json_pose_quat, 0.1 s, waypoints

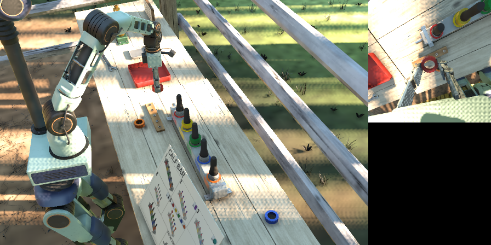R 413 321 199, 0 0 -100, -5 -100 0, 46. Base. Camera 309 -1188 1268, 11 75 -65, 98 -19 -5
{"arm": {"position": [0.413, 0.321, 0.199], "rotation": [0.001, 1.000, -0.023, -0.002], "gripper": 0.046}, "base": [0.000, 0.000, 0.000]}

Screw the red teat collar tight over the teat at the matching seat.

{"arm": {"position": [0.453, 0.297, 0.212], "rotation": [0.001, 0.984, 0.181, -0.002], "gripper": 0.043}}
